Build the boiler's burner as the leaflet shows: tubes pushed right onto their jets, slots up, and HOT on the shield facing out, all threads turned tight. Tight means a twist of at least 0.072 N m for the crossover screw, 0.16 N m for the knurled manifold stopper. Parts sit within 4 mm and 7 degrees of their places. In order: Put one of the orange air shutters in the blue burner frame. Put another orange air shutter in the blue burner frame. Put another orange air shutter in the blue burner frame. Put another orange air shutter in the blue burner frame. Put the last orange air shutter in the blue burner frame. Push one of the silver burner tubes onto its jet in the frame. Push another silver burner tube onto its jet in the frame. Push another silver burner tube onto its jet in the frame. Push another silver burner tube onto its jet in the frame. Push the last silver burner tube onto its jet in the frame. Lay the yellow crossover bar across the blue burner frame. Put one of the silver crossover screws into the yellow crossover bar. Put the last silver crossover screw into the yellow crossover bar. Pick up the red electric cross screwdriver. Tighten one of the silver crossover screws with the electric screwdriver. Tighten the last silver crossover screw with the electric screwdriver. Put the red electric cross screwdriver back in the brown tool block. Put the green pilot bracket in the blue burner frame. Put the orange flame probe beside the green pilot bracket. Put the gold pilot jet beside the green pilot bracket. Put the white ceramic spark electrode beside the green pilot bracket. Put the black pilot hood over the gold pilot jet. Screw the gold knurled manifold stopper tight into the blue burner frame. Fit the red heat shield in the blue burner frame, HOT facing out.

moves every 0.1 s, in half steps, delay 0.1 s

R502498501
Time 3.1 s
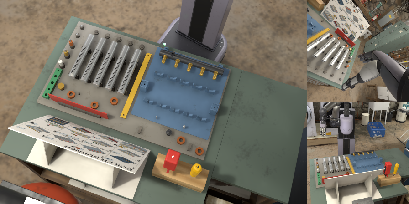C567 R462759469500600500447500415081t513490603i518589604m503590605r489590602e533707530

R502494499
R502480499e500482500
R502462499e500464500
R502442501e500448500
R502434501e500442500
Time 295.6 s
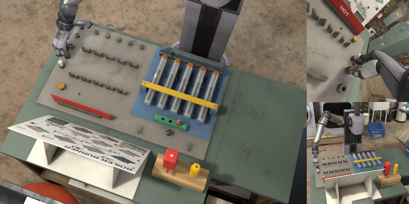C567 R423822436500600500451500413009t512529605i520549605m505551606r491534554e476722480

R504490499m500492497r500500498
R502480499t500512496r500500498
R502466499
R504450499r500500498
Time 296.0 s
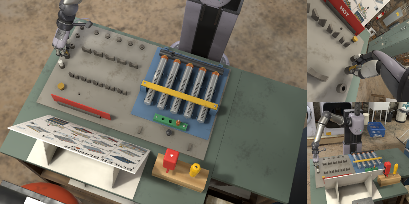C567 R423820436500600500451500413009t513529605i520549605m505551606r491534552e477721480

R504436499e530460490
R517428492r500500498
R533430480500498500500
R559442461500496500500r500501498
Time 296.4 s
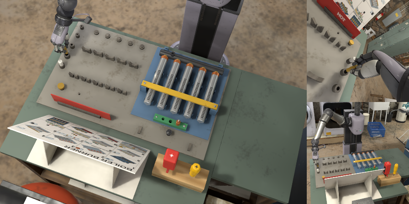C567 R424811435500600500451500413009t513529605i520549605m505551606r491534550e483714478

R588458442
R614474425500494500500e549458489
R632486413500494500500r500501499e541466495
R642492408500494500500t500514495i499494498m500491496e526476503
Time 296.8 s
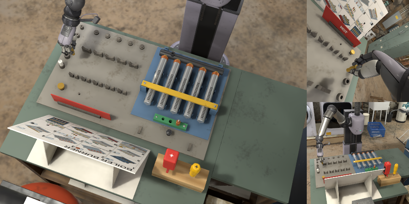C567 R437804426500600500453500412009t513529605i520549605m505551606r491535548e490707476

R645496405500492500500t501515495r500501499e507488512
R646500405t501517495i498493498m499490496e482506520
R646498405500492500500e472518511
R646498405500492500500
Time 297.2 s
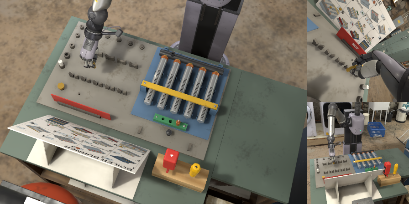C567 R460804410500600500456500410008t513530605i520549605m505551606r491536547e490706478

R646496405500492500500t501516494
R647496403500492500500
R648496401
R648498401498494499500
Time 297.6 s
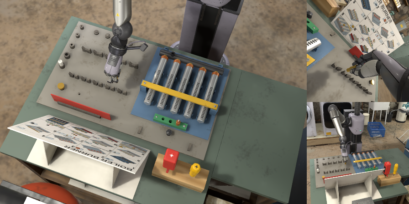C567 R483804395500600500460500408008t513530605i520549605m505551606r491536547e493708469

R647498403498492499500
R646498405
R646498405498492499500
R642504408
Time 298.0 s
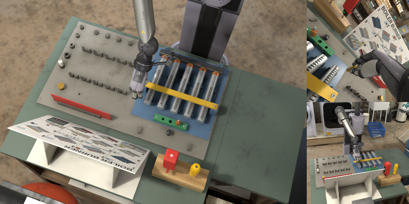C567 R505804379500600500463500407008t513530605i520549605m505551606r491536547e505710455

R631516415501494498500
R608530431501494498500
R579542450t499516494
R551546469498496499500
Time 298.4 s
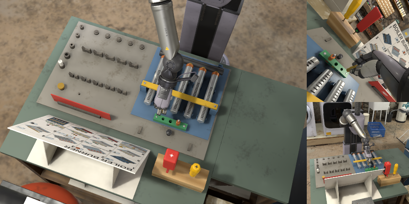C567 R525807366500600501466501406008t513530605i520549605m505551606r491536547e515717444

R527542485e522532475
R512530495t499512496i499495498m500492497e511522484
hold
hold
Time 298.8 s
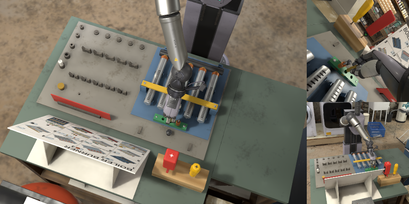C567 R530813363500600500467500405008t512529605i520549605m505551606r491536547e518722440

Rt500512496
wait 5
R499498502
hold
hold
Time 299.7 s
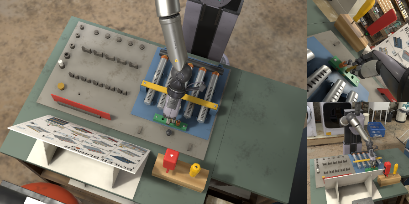C567 R529814363500600500467500405008t512529605i520549605m505551606r491536547e518722440

R501500504499500504500
R503504505498500508500
R502506507497500512500
R502506507495500511500
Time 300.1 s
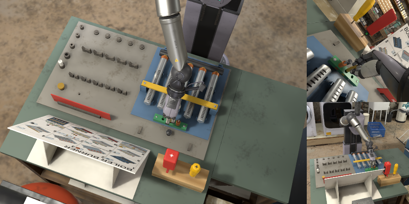C567 R529814363498600499467499405008t512529605i520549605m505551606r491536547e520721440

R503504505495500509500
hold
hold
hold
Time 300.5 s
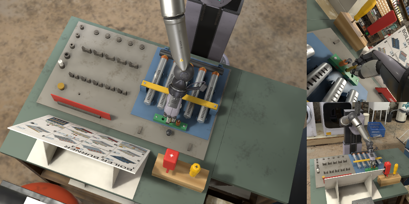C567 R529815364494600497468495406008t512529605i520549605m505551606r491536547e522721440

hold
hold
R502500501502500501500
R502502499
R502506499
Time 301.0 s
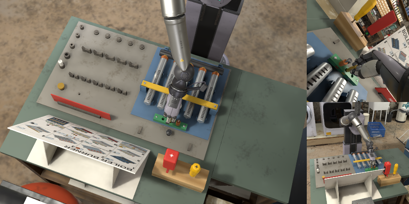C567 R529815364493600498467496406008t512529605i520549605m505551606r491536547e522721440

R502506501
R502506501
hold
hold
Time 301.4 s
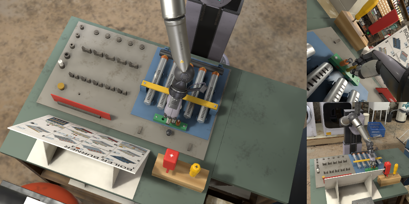C567 R529816364493600498467496406008t512529605i520549605m505551606r491536547e522722439

hold
R501502502
R501506502
R501514502
R501520502
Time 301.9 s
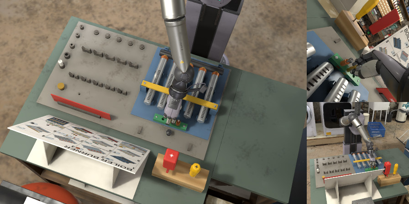C567 R529817364493600498468496405008t512529605i520549605m505551606r491536547e523723439

R501520502
R502516501
R502510501
hold
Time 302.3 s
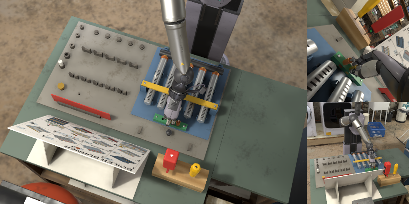C567 R529820364493600498467496406008t512529605i519549605m505551606r491536547e523724438

hold
Rt500514496m500491496
Rt500515495i499494498
Rt500516494i499493498m500490495
Rt500508498i500497499m500495498
Rt500499500i500501500m500500501
Rt500498500i500502500m500502500
Rt500497500i500503500m500503500
Rt500497500i500504500m500504499
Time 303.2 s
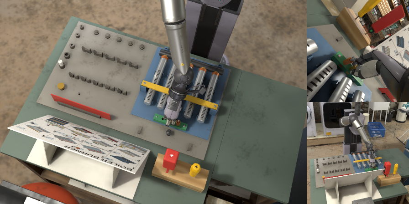C567 R529821364493600498467496406013t512527605i520551605m505553606r491536547e523725437

Rt500492499i500508500m500507499r500499502
Rt500494499i500505500m500504499r500498505
Rt500496499i500503500r500498506
Rt500499500i500501500r500499505
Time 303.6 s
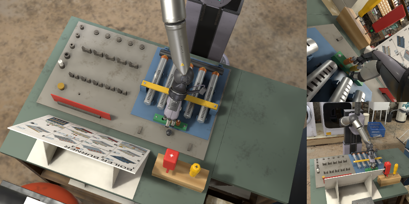C567 R529821364493600498467496406025t512520604i520557605m505558605r491534551e523725437

Rr500500503
Rr500500502
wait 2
R501490502t501498500i500503500m501503500
R501480502
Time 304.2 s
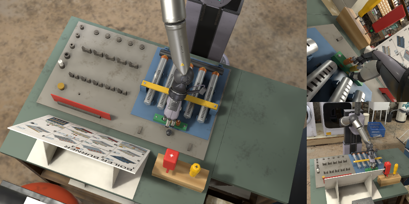C567 R529821364493600498467496406026t512520605i520558605m505559605r491534555e523725438

R501462502m500502500
R499446504t500499500
R490432507
R474428517501502498500
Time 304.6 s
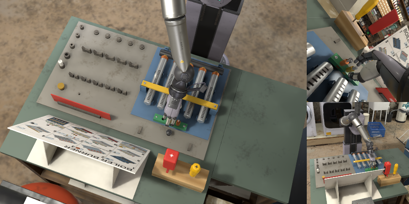C567 R529814364493600498467496406030t513518605i520560605m505561605r491534555e522720440

R445438530e456452543
R420452545501504498500e444454550
R390472562501506498500e431460557
R370484573501506498500e424468561
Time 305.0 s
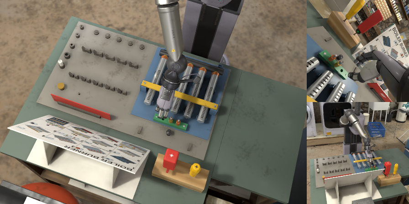C567 R518805370494600498466496406030t513518605i520561605m505561605r491534555e515712448

R360494580501506498500e416476565
R355498583501506498500
R355500583501508496500
R355500583501508496500
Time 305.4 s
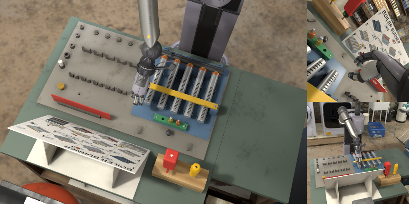C567 R495804382495600498462496407030t513518605i520561605m505561605r491534555e501709459

R355500583501508496500
R355500583502506499500
R356500581502506499500
R356500581502508499500
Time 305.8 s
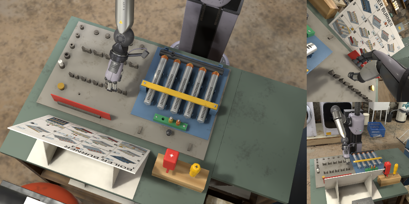C567 R471805396497600499459498409030t513518605i520561605m505561605r491534555e492709469

R356498579501508498500e520492487
R354494578500508500500e514504479
R354494580500506500500e494518484
R353498582501506498500e476530489
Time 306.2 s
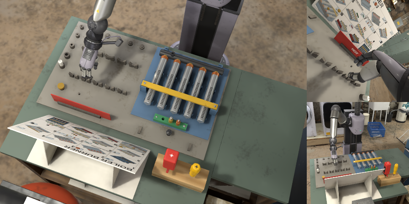C567 R448805408498600499455499411030t513518605i520561605m505561605r491534555e494708467

R358502579501506498500e459540496
R370508574501506498500e452548501
R392516562502506499500e450550506
R417524549e454548507
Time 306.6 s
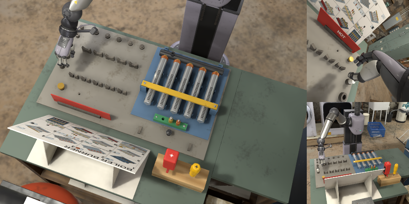C567 R426806420500600499453500412030t513518605i520561605m505561605r491534555e487715467

R447526530e465540506
R472524517500502500500
R490516507
hold
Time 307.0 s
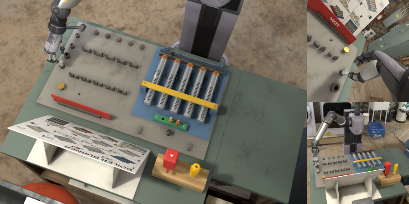C567 R419810424501600500452500413030t513518605i520561605m505561605r491534555e483721468

hold
hold
R502498501
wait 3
R504498499
hold
hold
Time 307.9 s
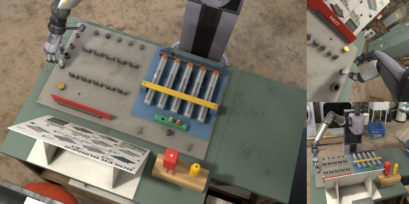C567 R419811424501600500451500413030t513518605i520561605m505561605r491534555e482721468

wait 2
R502502501
R502510501
R502524499
R501536498
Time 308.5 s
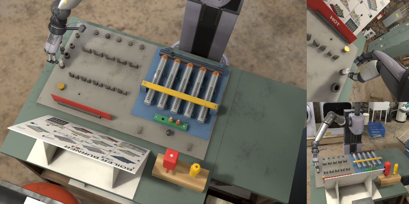C567 R419811424501600500451500413030t513518605i520561605m505561605r491534555e482722468

R501544498
R502546501
R502538501
R502528501
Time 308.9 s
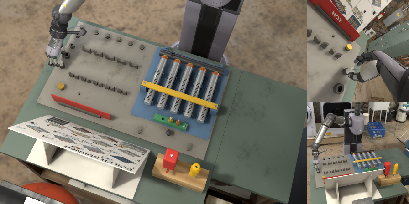C567 R419818424501600500451500413030t513518605i520561605m505561605r491534555e479726468

R502516501
hold
hold
hold
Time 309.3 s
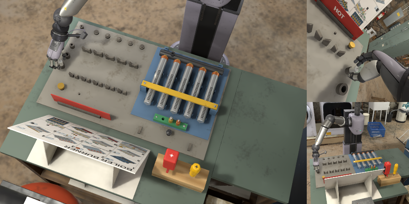C567 R419821424501600500451500413030t513518605i520561605m505561605r491534555e478728468

Rt500505500i500496500m500496500
Rt500506500i500495500m500495500
Rm500495500
Rt500505500i500495500m500495500
Rt500504500i500495500m500495500
